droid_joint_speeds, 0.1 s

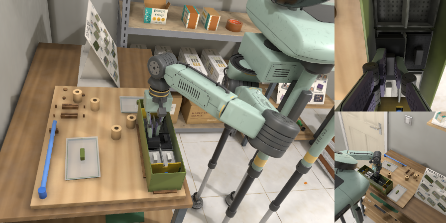R joints -82 106 74 135 -109 -95 35, 542 84 117, 0 10 -99, -100 0 0, 11. Torso joints 605. Base. Camera 730 754 779, -24 -74 -63, -97 18 16

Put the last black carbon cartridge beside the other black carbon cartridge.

[-0.01, -0.07, 0.06, 0.03, 0.08, 0.05, 0.00, 1.00, 0.000, 0.000, 0.000, 0.00]
